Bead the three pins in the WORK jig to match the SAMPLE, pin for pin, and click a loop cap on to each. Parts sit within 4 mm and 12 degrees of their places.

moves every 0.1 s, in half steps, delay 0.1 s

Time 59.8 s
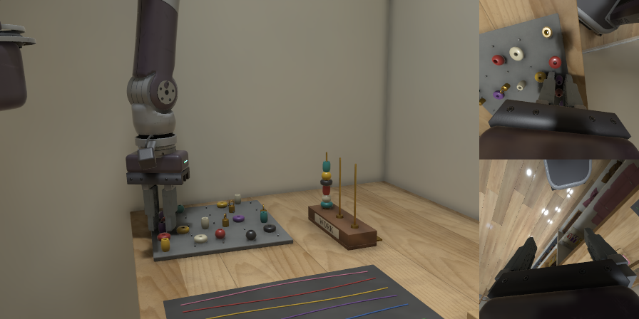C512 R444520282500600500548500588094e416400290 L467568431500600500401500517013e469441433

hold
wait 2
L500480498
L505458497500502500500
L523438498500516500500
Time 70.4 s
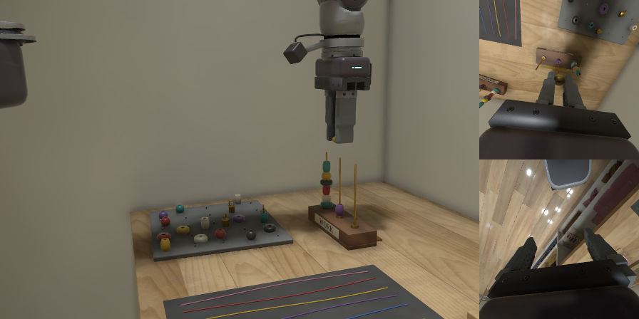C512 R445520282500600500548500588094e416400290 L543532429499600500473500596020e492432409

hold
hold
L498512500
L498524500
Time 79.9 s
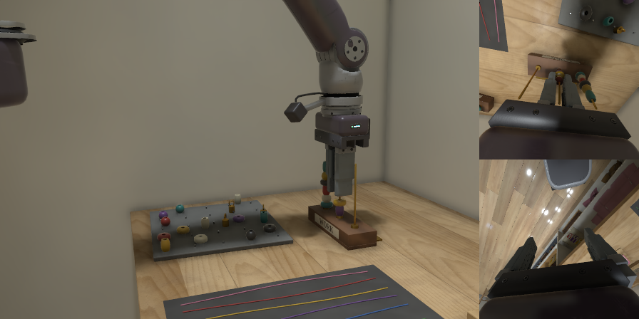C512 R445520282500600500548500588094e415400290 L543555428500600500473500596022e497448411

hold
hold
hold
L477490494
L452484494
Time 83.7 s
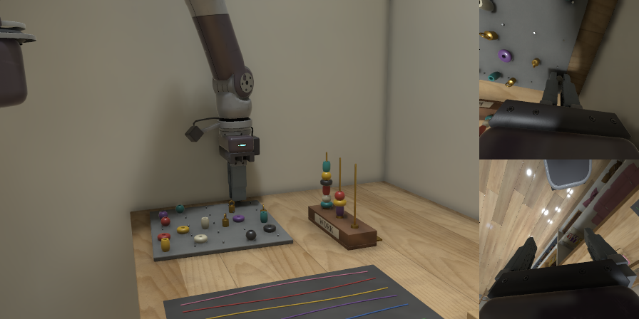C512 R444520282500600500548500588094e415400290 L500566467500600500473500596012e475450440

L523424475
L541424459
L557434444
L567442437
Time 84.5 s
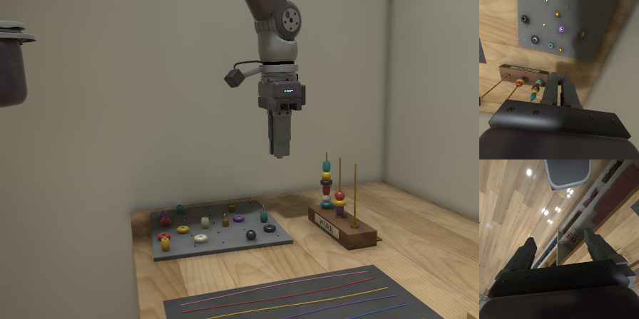C512 R445520282500600500548500588094e415400290 L522540447500600500473500596012e483430423

L573456432
L570470435
L562486443
L546498458
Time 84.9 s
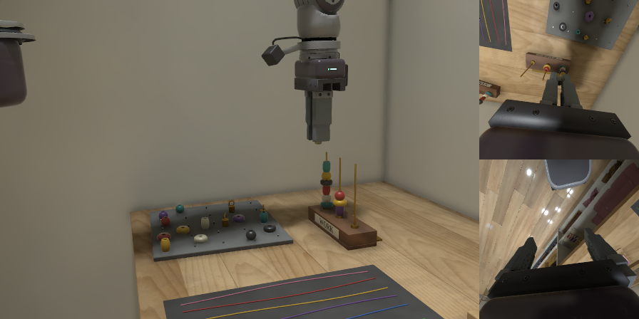C512 R444520282500600500548500588094e415400290 L537532434500600500473500596012e489429413

L530506470
L514506485
hold
hold
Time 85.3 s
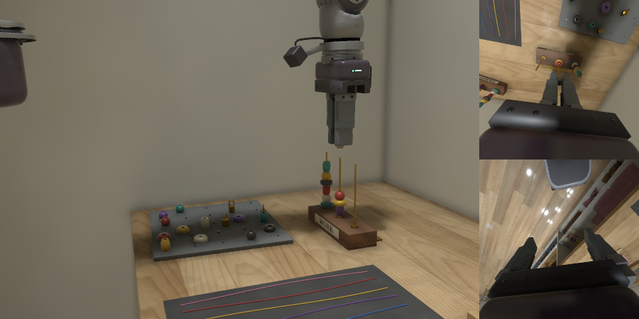C512 R445520282500600500548500588094e415400290 L543534428500600500473500596012e492432409

hold
hold
L499506498
L499514498
L496518499
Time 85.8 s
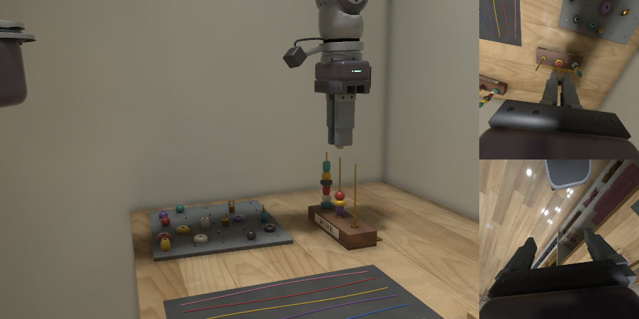C512 R444520282500600500548500588094e415400290 L543534428500600500473500596012e493433409

L498514500
L498512500
L498510500
L496506499
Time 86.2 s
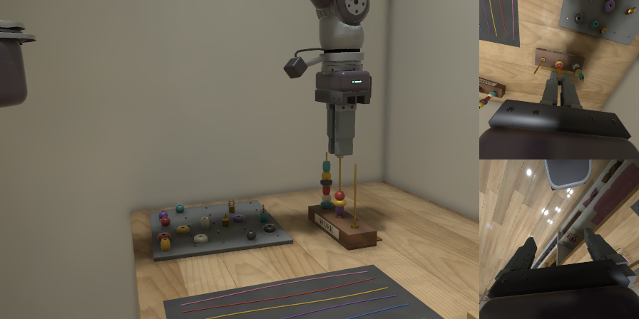C512 R444520282500600500548500588094e415400290 L543538428500600500473500596012e494435410

hold
hold
hold
L498516500
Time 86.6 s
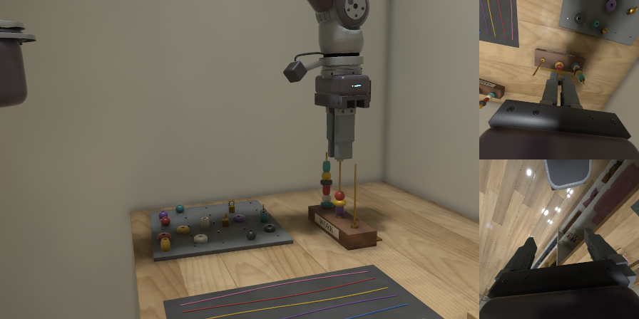C512 R444520282500600500548500588094e415400290 L543539428500600500473500596012e494436410

L498536500
L498546500
L498544500
L496534499
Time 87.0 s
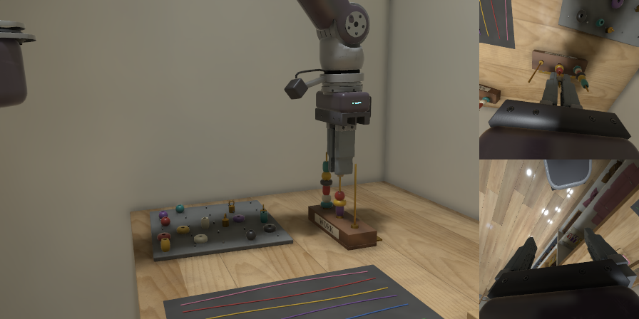C512 R445520282500600500548500588094e415400290 L543547428500600500473500596012e495441410

L496522499500500500510
L496510499500500500508
hold
hold
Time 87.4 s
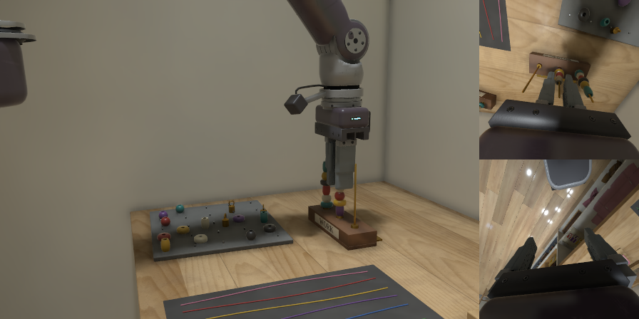C512 R444520282500600500548500588094e415400290 L543552428500600499473500596020e496446411

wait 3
L475490494500500498506
L449484491
L419484500
L400490514500498500500
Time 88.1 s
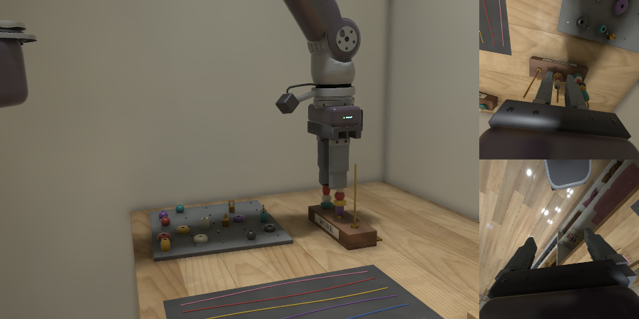C512 R445520282499600500548500588094e415400290 L538550427501600500473500596026e494441411

L391502530500488502500
L395514542500478502500
L397520548500474502500
L397520550501472502500
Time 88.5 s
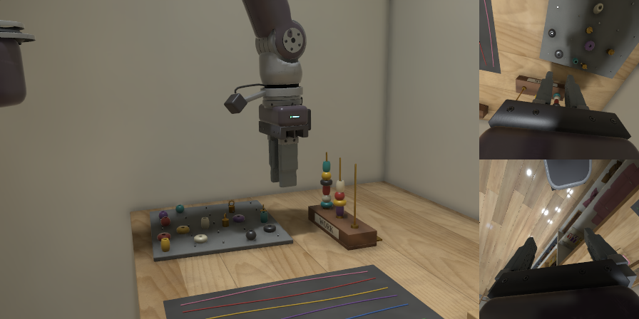C512 R444520282500600500548500588094e415400290 L517551433501600500466501594026e486433417

L397520550502472500500
L397520550500472500500
L399520551500472500500
L401520551501472502500
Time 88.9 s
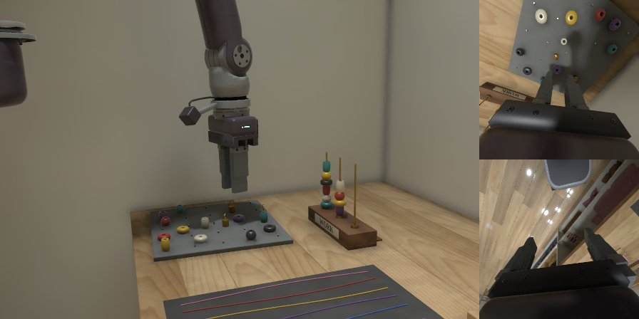C512 R444520282500600500548500588094e415400290 L496556443501600499448501585026e477433428

L406522547501472502500
L418520539502472500500
L437518530502472500500
L458512520502474500500
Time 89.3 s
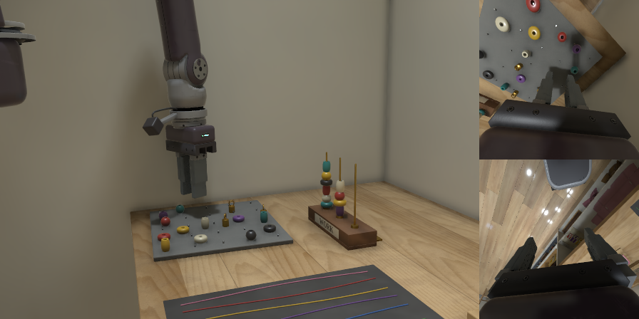C512 R444520282500600500548500588094e415400290 L477560453500600500432501573026e465436439

L476506513500482502500
L490502506
hold
hold
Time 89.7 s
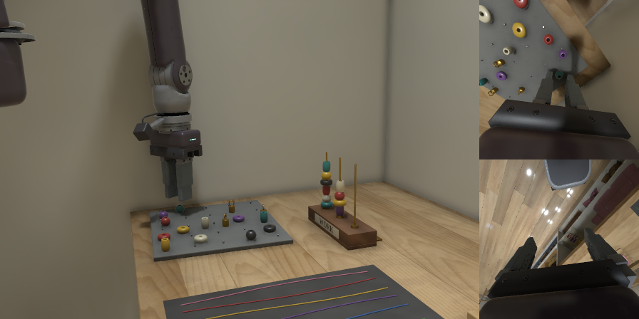C512 R444520282500600500548500588094e415400290 L471562456500600500423500563026e462437442

hold
L498518501
L497534503
L498534501
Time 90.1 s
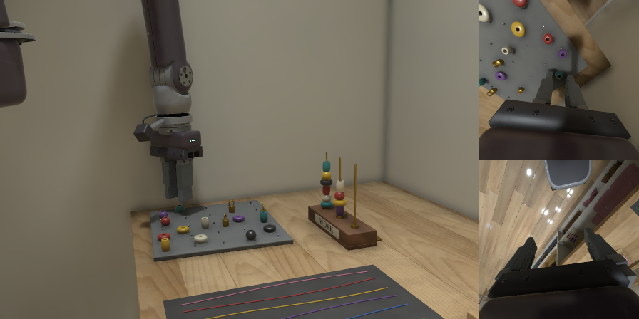C512 R444520282500600500548500588094e415400290 L471564456500600500423500563026e462439442

L500522500
hold
L499502498
hold
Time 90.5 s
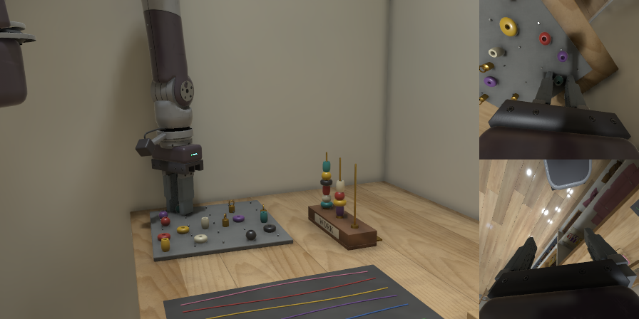C512 R444520282500600500548500588094e415400290 L471569457500600500423500563026e462444444

L498498500500500498488
L498498500
hold
hold
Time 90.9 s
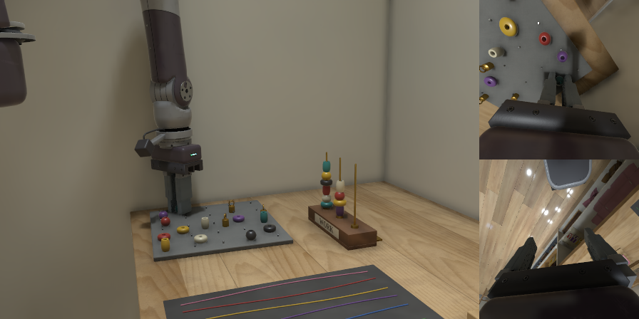C512 R444520282500600500548500588094e415400290 L471570457500600500423500563017e462444444

hold
L499498498500500500497
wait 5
L500498500
hold
hold
hold
L500480498
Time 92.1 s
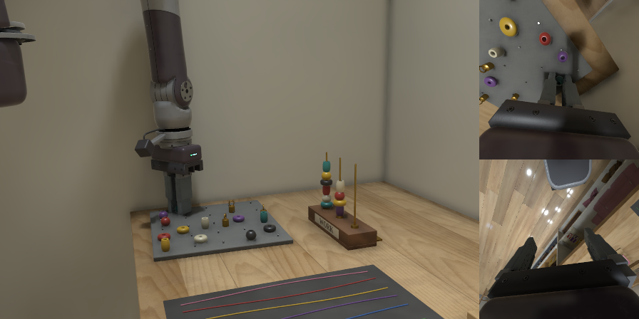C512 R444520282500600500548500588094e415400290 L471570457500600500423500563017e462444444

L505460497500502500500
L516442492500508500500
L531432485500514500500
L555434477500518500500
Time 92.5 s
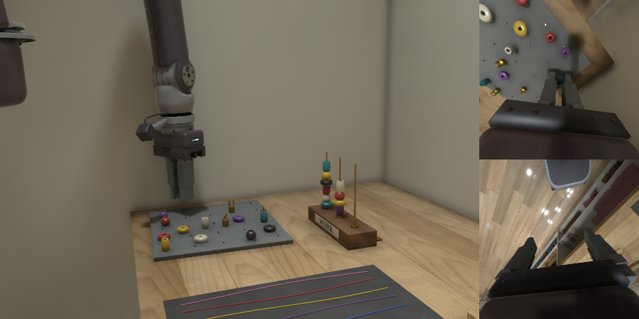C512 R444520282500600500548500588094e415400290 L473561455500600500425500566017e462438441

L573444471500518500500
L585454466500518500500
L589458465500518500500
L590462463500520500500
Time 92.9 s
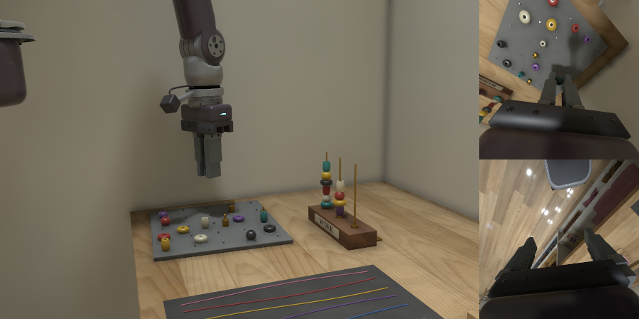C512 R444520282500600500548500588094e415400290 L489549449500600501435500576017e469428432

L590462463498520500500
L590462463498518500500
L589464465498518500500
L589464465500518498500
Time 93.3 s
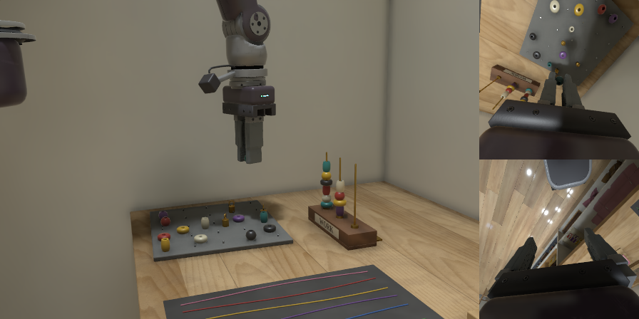C512 R444520282500600500548500588094e415400290 L508542442499600500445499584017e478425422

L590464463500520498500
L590466463498520500500
L590470463498518500500
L582480467499518498500
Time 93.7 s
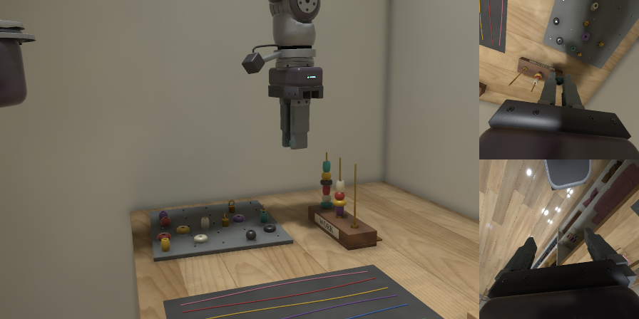C512 R444520282500600500548500588094e415400290 L528535435499600500458500591017e485426414

L571492470500518498500
L555500477500518498500
L537506485500518498500
L516506492
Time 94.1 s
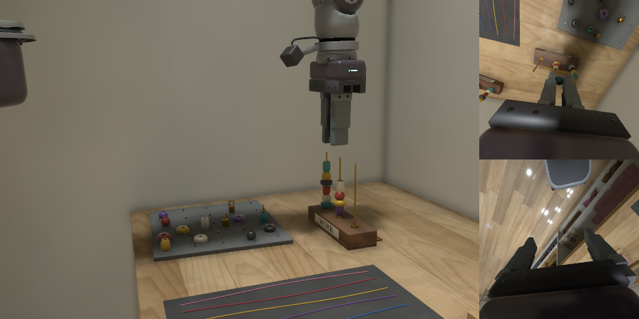C512 R445520282500600500548500588094e415400290 L542533429500600500470499595017e492431410

hold
hold
hold
hold
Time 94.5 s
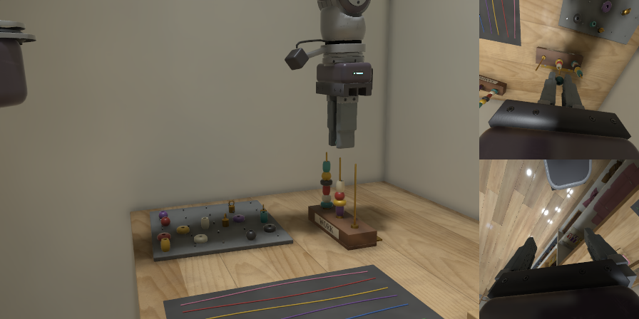C512 R444520282500600500548500588094e415400290 L544534428500600501473500596017e493433409

hold
hold
hold
L496496501
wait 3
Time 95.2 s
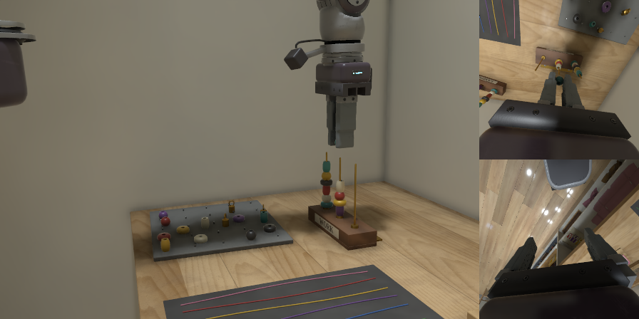C512 R444520282500600500548500588094e415400290 L543534429500600500473500596017e493433409

L498508500
L498518500
L498520500
L498516500
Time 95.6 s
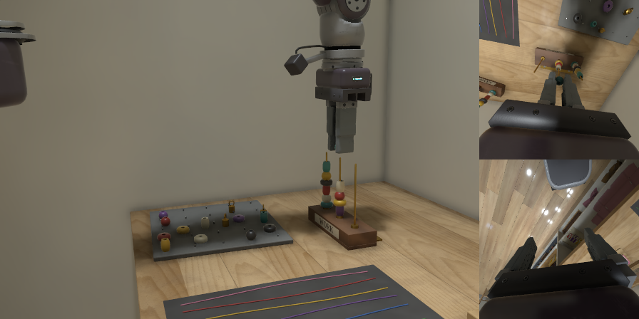C512 R444520282500600500548500588094e415400290 L543537429500600500473500596017e493435409

L498512500
L496510499
hold
hold
